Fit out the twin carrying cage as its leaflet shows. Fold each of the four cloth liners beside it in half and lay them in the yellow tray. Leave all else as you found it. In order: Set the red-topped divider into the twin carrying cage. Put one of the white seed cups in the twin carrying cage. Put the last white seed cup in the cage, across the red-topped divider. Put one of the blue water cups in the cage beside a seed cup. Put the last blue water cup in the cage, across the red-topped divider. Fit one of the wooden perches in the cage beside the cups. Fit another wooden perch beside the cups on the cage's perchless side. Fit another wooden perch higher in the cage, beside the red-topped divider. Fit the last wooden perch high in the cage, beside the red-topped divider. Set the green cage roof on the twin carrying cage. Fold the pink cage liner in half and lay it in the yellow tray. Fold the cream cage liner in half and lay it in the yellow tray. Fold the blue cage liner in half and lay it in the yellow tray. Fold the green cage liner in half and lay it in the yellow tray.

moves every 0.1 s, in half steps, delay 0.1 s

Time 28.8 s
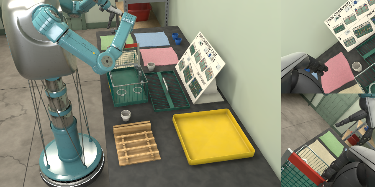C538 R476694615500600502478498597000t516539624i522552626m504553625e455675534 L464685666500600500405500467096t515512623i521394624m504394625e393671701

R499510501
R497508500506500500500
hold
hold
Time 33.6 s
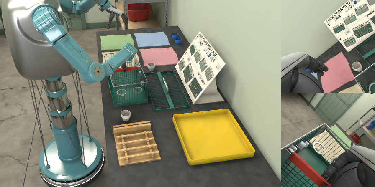C538 R475733616499600507478493597013t515532624i521560626m504560625e443686532 L464685666500600500405500467096t515512623i521394624m504394625e393671701

hold
hold
Rt500501500
R500498500
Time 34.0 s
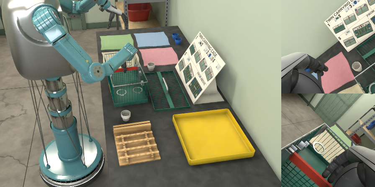C538 R475733616499600507478493597025t515527624i521566625m504567625e443686532 L464685666500600500405500467096t515512623i521394624m504394625e393671701

hold
R500498500
hold
hold
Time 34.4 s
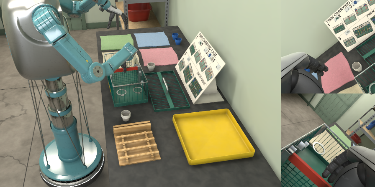C538 R475733616499600507478493597024t515528624i521566625m504567625e443686532 L464685666500600500405500467096t515512623i521394624m504394625e393671701

hold
R500498500
hold
hold
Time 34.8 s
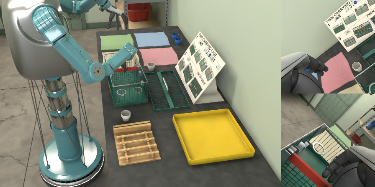C538 R475733616499600507478493597024t515528624i521566625m504567625e443686532 L464685666500600500405500467096t515512623i521394624m504394625e393671701

hold
hold
R500492500t500498500i501502500m501502500
R500480500t500492500i501508500m501508500
R500458500t500487500i500513500m500513500
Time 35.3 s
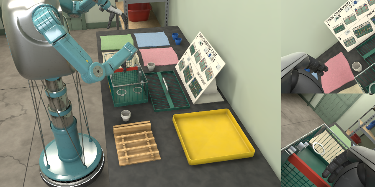C538 R475732616499600507478492597026t515527624i521567625m504568625e443686531 L464685666500600500405500467096t515512623i521394624m504394625e393671701

R500440494500502500500t500483500i500516500m500516500
R502434473499512501500t500482500i500517500m500517500
R504438446499520501500t500486500i500513500m500513500
R503460422499528501500
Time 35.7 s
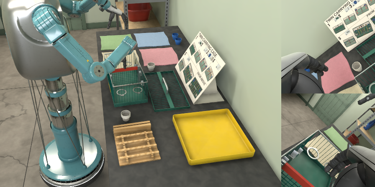C538 R475720612499600507483493598065t515507625i521587625m504587625e445684525 L464685666500600500405500467096t515512623i521394624m504394625e393671701

R502482410497534503500e464500418
R504494405497536503500i500501500e455498418
R505496404496536501500
R505498404496534501500
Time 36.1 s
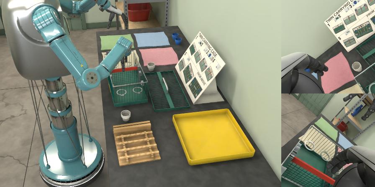C538 R476715596500600506504494600075t515502624i521592625m504592625e439684512 L464685666500600500405500467096t515512623i521394624m504394625e393671701

R505498404496534501500
R507496405496536501500
R507496405496536501500
R504496405497536500500e448468434
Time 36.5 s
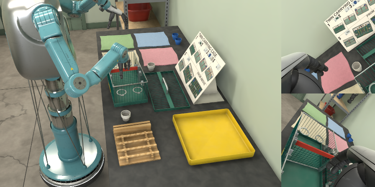C538 R478715576500600503530497595075t515501624i521592625m504592625e430679495 L464685666500600500405500467096t515512623i521394624m504394625e393671701

R504498405496536501500e446466441
R504506408496534501500e448468451
R505516412494534503500
R503534422493536504500
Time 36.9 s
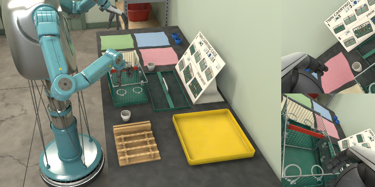C538 R479715553500600501556500583075t515501624i521592625m504592625e416670480 L464685666500600500405500467096t515512623i521394624m504394625e393671701

R502550432493534507500
R500570445494528506500
R500582456493522504500
R499582476494514503500
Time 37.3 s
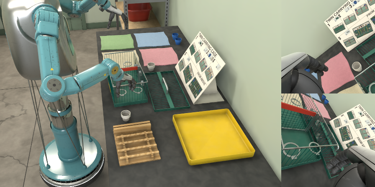C538 R479727540495600497573505568075t515501624i521592625m504592625e408672480 L464685666500600500405500467096t515512623i521394624m504394625e393671701

R500572492
R500552500
R501532501
R499514501
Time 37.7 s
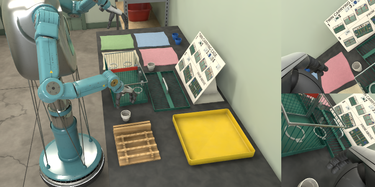C538 R479740538494600495576507565075t515501624i521592625m504592625e407677483 L464685666500600500405500467096t515512623i521394624m504394625e393671701

R500504500
hold
hold
R500508500t500501500i500499500
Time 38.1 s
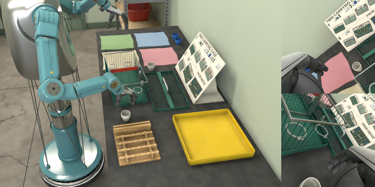C538 R479741538495600495575507565075t515501624i521592625m504592625e407677483 L464685666500600500405500467096t515512623i521394624m504394625e393671701

R500516500t500510500i500493500m500497500
R500532500t500502500i500497500m500498500
R501544501t500507500i500495500m500496500
R501552501501500499500t500498500i500501500m500498500
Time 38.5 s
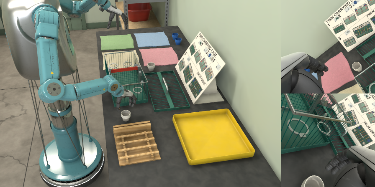C538 R479746538494600495575507565067t515506624i521588625m504590625e407678485 L464685666500600500405500467096t515512623i521394624m504394625e393671701

R501550501
R500538500
R500524500t500499500
R500512500
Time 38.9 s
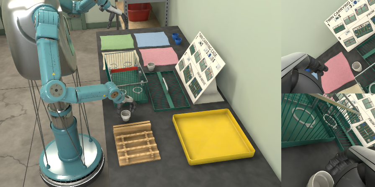C538 R479755538495600496575507565068t515505625i521588625m504588625e407681488 L464685666500600500405500467096t515512623i521394624m504394625e393671701

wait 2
Rt500502500i500497500m500497500
Rt500504500i500495500m500495500
Rt500504500i500495500m500495500
Rt500504500i500495500m500495500
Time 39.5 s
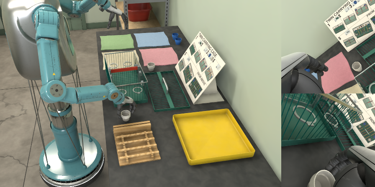C538 R479756538495600496575507565062t515508625i521585625m504585625e407682489 L464685666500600500405500467096t515512623i521394624m504394625e393671701

Rt500504500i500495500m500495500
Rt500504500i500495500m500495500
Rt500504500i500495500m500495500
Rt500504500i500495500m500495500
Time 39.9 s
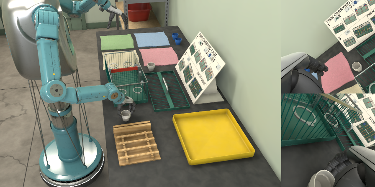C538 R479756538495600496575507565052t515512625i521579625m504579625e407682489 L464685666500600500405500467096t515512623i521394624m504394625e393671701

Rt500504500i500495500m500495500
Rt500499500i500498500m500495500
Rt500502500m499500500
Rt500507499i500497499m500500499
Rt501513498i500494499m500499499
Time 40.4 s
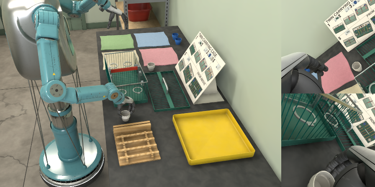C538 R479756538495600496575507565047t515513625i521575625m504575625e407682489 L464685666500600500405500467096t515512623i521394624m504394625e393671701

Rt501513498i500493499m500497499
Ri500491499m500495500
Rm500495499
Rt500511499
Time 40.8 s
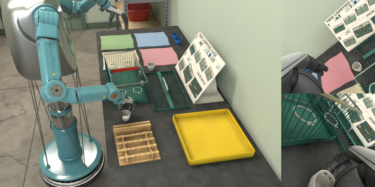C538 R479756538495600496575507565044t515516624i521575625m504575625e407682489 L464685666500600500405500467096t515512623i521394624m504394625e393671701

hold
hold
R500490500
R500476500
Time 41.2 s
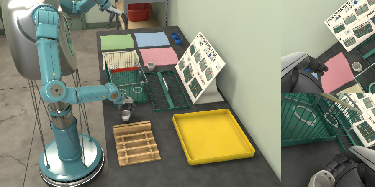C538 R479756538495600496575507565044t515515624i522575625m504574625e407681488 L464685666500600500405500467096t515512623i521394624m504394625e393671701

R500454500e496488487
R500436500e498482480
R500416500e502472473
R500404500e506466469
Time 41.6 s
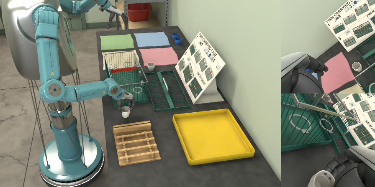C538 R479745538495600496575507565044t515515624i522575625m504574625e406678484 L464685666500600500405500467096t515512623i521394624m504394625e393671701

R500398500e511464468
R498398504e515466472
R497402520e520476484
R493412539
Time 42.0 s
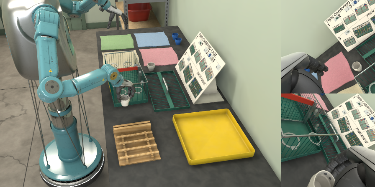C538 R479724539495600496576506565044t515515624i522575625m504574625e409671479 L464685666500600500405500467096t515512623i521394624m504394625e393671701

R488438566
R485464586
R483484599
R483494601501498501500
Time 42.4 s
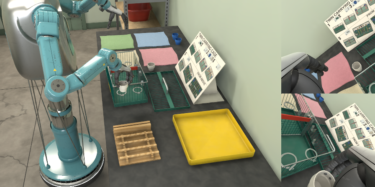C538 R476712553495600495576507565044t515515624i522575625m504574625e417677486 L464685666500600500405500467096t515512623i521394624m504394625e393671701

R482504600
R484512590
R488530563
R495548535
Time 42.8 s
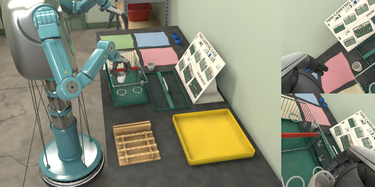C538 R473713571494600496575507566044t515515624i522575625m504574625e422684497 L464685666500600500405500467096t515512623i521394624m504394625e393671701

R497558514
R497558503
R499558499t502513499i499492499
R501554499
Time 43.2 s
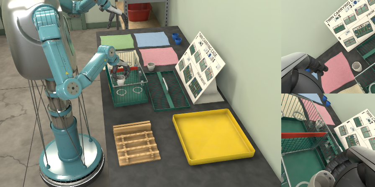C538 R472725576494600496575507566044t515515624i522575625m504574625e418688501 L464685666500600500405500467096t515512623i521394624m504394625e393671701

R500544500
R500530500
R500516500
hold
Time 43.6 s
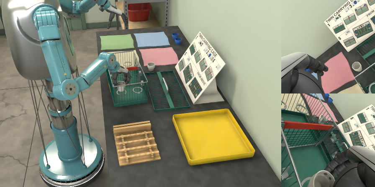C538 R472733576494600496575507566044t516515625i521575626m504574625e416689502 L464685666500600500405500467096t515512623i521394624m504394625e393671701

hold
Rt500512498m501496499
hold
R500502500
R500510500
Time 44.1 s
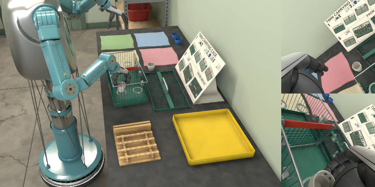C538 R472734576495600496575507566044t516515624i521575626m504574625e416689502 L464685666500600500405500467096t515512623i521394624m504394625e393671701

R500518500
R500524500
R500526500
R500526500
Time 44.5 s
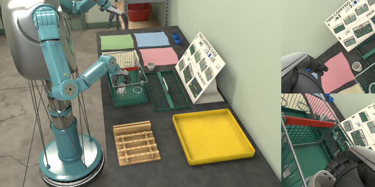C538 R472737576494600496575507566044t516515624i521575626m504574625e415690502 L464685666500600500405500467096t515512623i521394624m504394625e393671701

R500524500
R500522500
R500516500
hold
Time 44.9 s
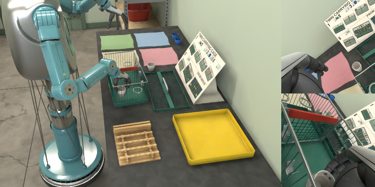C538 R472742576494600496575507566044t516515624i521575626m504574625e414690503 L464685666500600500405500467096t515512623i521394624m504394625e393671701

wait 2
Rt500506499i500496499m500498499
Rt499500500i500499500m500499500
Rt500499500i500501500m500501500
Rt500499500i500502500m500502500
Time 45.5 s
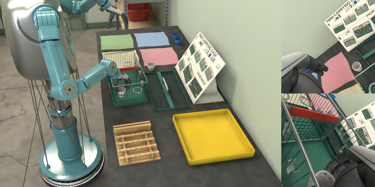C538 R472743576494600496575507566047t515513624i521575626m504575625e414690503 L464685666500600500405500467096t515512623i521394624m504394625e393671701

Rt500499500i500503500m500503500
Rt500498500i500503500m500503500
Rt500496500i500506500m500506500
Rt500498500
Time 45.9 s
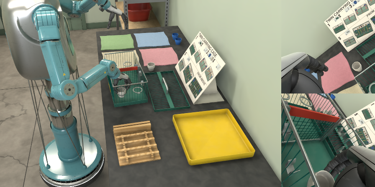C538 R472743576494600496575507566053t515511624i521580626m504579625e414690503 L464685666500600500405500467096t515512623i521394624m504394625e393671701

hold
hold
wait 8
R500490500
R500476500
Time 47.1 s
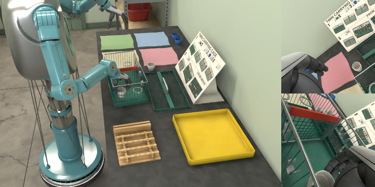C538 R472743576494600496575507566057t515510624i521583626m504582625e414690503 L464685666500600500405500467096t515512623i521394624m504394625e393671701

R500456500
R499440499
R500426500
R501420499
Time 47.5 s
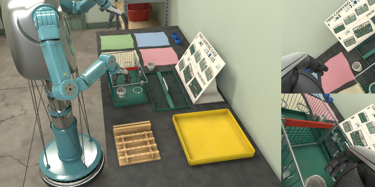C538 R472731576495600496575507566057t515510624i521583626m504582625e417689501 L464685666500600500405500467096t515512623i521394624m504394625e393671701

R507418499501502499500
R516416496502506496500
R528414492506510492500
R541412491509514489500
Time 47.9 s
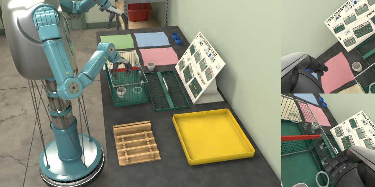C538 R474715575497600497577504564057t515510624i521583626m504582625e421687501 L464685666500600500405500467096t515512623i521394624m504394625e393671701

R547412488509518486500
R550414489509518486500
R544422488509516486500
R538434491509514489500
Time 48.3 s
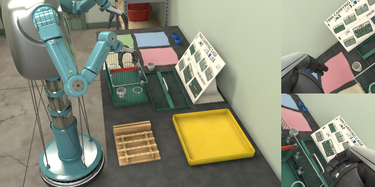C538 R485697573507600504584492554057t515510624i521583626m504582625e428685502 L464685666500600500405500467096t515512623i521394624m504394625e393671701

R527454494506510492500
R516472496
R507488499500502497500
R503496500
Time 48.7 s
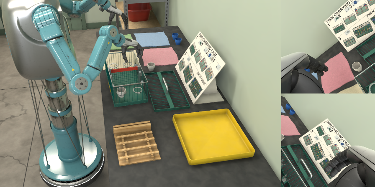C538 R490688572512599507586486548057t515510624i521583626m504582625e433683504 L464685666500600500405500467096t515512623i521394624m504394625e393671701

hold
hold
R500504500e496508504 L500504500e499508496
R500516500e499518501 L500516500e500526489
R500532500e501530499 L500532500e503548486
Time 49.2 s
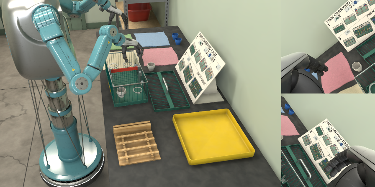C538 R490688572513599507586486548057t515510624i521583626m504582625e433684504 L464685666500600500405500467096t515512623i521394624m504394625e393672701

R500548500e503540494 L501546501e500560486
R500556500e499544493 L501556501e498566486
R500554500501500501500e500544494 L500554500e499562487
R500548500e502544496 L499548499e502558490
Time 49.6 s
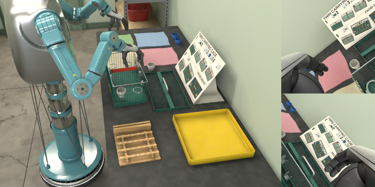C538 R490699572512599507586486548057t515510624i521583626m504582625e432694503 L465696667500600500405500467096t515512623i521394624m504394625e392687698

R501542499e506542497 L500542500e506554492
R501544499e506542497 L500544500e504556490
R500544500e506542497 L500544500e504556490
R499542501e506542497 L500542500e506556489
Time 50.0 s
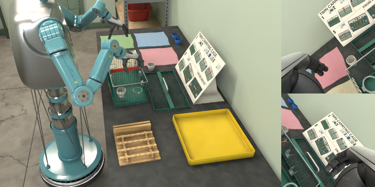C538 R490709572512599507587486548057t515510624i521583626m504582625e433703502 L464705666500600500405500467096t515512623i521394624m504394625e393699696

R499534501e510540499 L500534500e510554488
R500520500e513530499 L500520500e515544486
L500506500e509524489
hold
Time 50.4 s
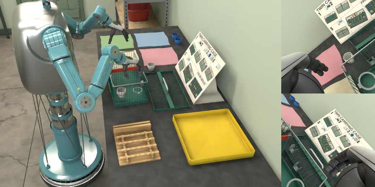C538 R490715572512599507587486548057t515510624i521583626m504582625e435709502 L465711666500600500405500467096t515512623i521394624m504394625e396708693

hold
hold
hold
L510502499t500498501i500502501m500502500
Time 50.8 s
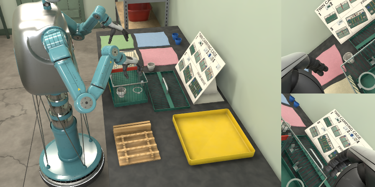C538 R490714572512599507587486548057t515510624i521583626m504582625e435709502 L464711666500600500405500467096t515512623i521394624m504394625e395708693

L521502499500498500500t500493501i500507501m500508500
L544502500499498501500t500489501i500511501m500512500
L565504499499496501500t500493500i500506500m500511500
L584504498500496503500t500495500i500504500m500505500
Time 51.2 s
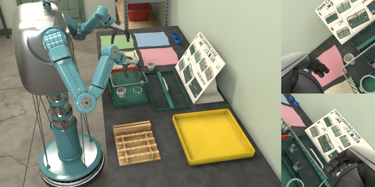C538 R490714572512599507587486548057t515510624i521583626m504582625e435709502 L471711666499600499406499466085t515503624i521404626m504403625e401706691

L596504497500494503500t500496500i500502500
L602506497499494501500t500486501i500509501m500504500
L602508497499494501500t500497500i500501500m500501500
L602510497499494501500t500502500i500500499e561448480
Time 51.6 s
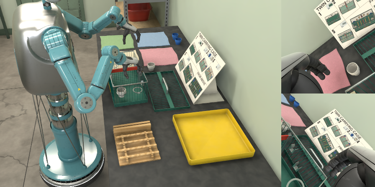C538 R490715572512599507587486548057t515510624i521583626m504582625e435709502 L491713666497600499407496462070t515494625i521410626m504408625e414699684

L600516498500494500500i500498499e559442480
L592534501500494500500
L579554499500496500500
L559576499
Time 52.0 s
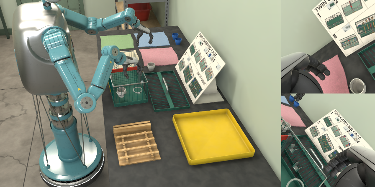C538 R490714572512599507587486548057t515510624i521583626m504582625e435709502 L509716666495600498409494459076t515498625i521408625m504408625e423691680

L540590501499498499500
L521590502
L510576502
L503554500
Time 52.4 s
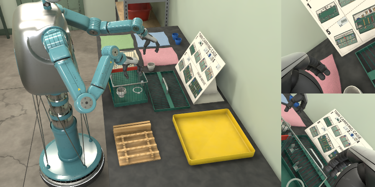C538 R490715572512599507587486548057t515510624i521583626m504582625e435709502 L518735666494600497410494457076t515499625i521408625m504408625e427690671

L501534501
L500518500
hold
hold
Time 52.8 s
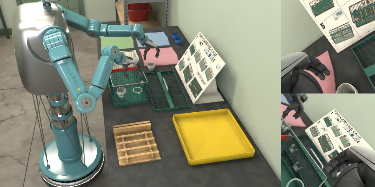C538 R490714572512599507587486548057t515510624i521583626m504582625e435709502 L518741666495600497410494457076t515499625i521408625m504408625e427691670

hold
hold
L501506501t500496500i500504500m500504500
L503516500t500492501i500507501m500503500
L501532499t500499500i500503500m500502500
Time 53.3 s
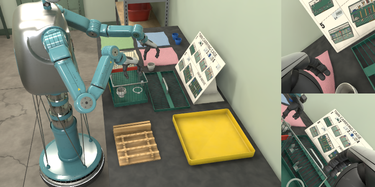C538 R490715572512599507587486548057t515510624i521583626m504582625e435709502 L518743666495600497410494457070t515495625i521412625m504410625e427691670

L503544497t500496500i500504500m500502500
L503552500t500486499i500510500m500506500e506496486
L503550500501500499500t500501500i500499500m500501500e510490488
L503538500t500504500i500495500e509490489
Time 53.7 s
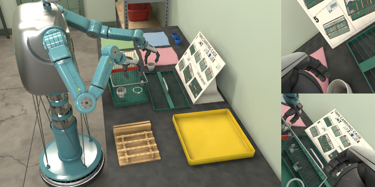C538 R490715572512599507587486548057t515510624i521583626m504582625e435709502 L519753666495600498410494457056t515487625i521419626m504414625e428690667

L501524499e507492490
hold
hold
L500500500
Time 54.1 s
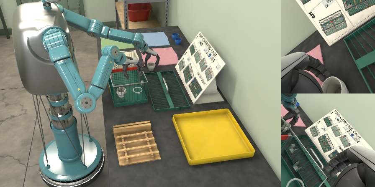C538 R490715572512599507587486548057t515510624i521583626m504582625e435709502 L519756666495600498410495457067t515494625i521412625m504412625e429689665

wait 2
Lt500497500i500505500m500505500
hold
Li500505500m500505500
Lt500497500i500505500m500505500
Li500505500m500505500
